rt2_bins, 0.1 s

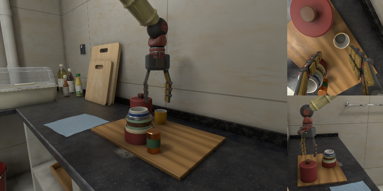R 774 -127 134, -1 -1 -100, 79 -61 0, 75. Camera 222 -541 281, 73 65 -19, 66 -75 -1

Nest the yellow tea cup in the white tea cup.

0 134 129 122 128 128 128 111
